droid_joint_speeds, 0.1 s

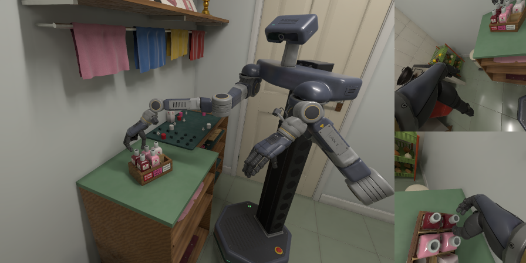R joints -34 84 90 51 -69 -51 -26, 715 -110 159, 1 2 -100, 100 5 1, 38, tips 15 20 124, 24 73 126, 7 73 126, -10 40 65, -22 39 59. L joints 101 63 -54 144 79 -101 28, 294 294 264, 0 0 -100, -100 0 0, 96, tips 15 12 123, 21 -106 124, 4 -106 125, -13 -107 122, -28 -104 102. Torso joints 579. Base. Camera 677 765 678, -26 -85 -45, -96 28 4

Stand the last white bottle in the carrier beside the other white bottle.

[-0.10, 0.24, 0.03, 0.60, -0.27, -0.13, 0.13, 0.60, 0.000, 0.000, 0.000, 0.000, 0.000, 0.000, 0.000, 0.000, 0.000, 0.000, 0.000, 0.000, 0.000, 0.000, 0.000, -0.03, 0.03, 0.03, -0.01, 0.02, -0.01, 0.03, 0.00, 0.000, 0.000, 0.000, 0.000, 0.000, 0.000, 0.000, 0.000, 0.000, 0.000, 0.000, 0.000, 0.000, 0.000, 0.000, -0.006, 0.000, 0.000, 0.00]
